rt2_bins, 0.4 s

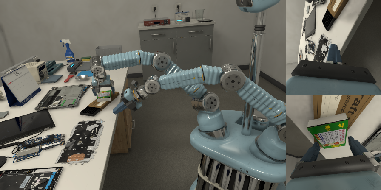R 411 -653 763, -31 -39 -87, 78 -62 0, 94. L 514 -413 764, 51 -65 -56, -55 26 -80, 0. Camera 1030 343 1231, -62 -67 -40, -71 70 -8

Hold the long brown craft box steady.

0 114 125 140 127 130 91 0 128 128 128 128 128 128 255
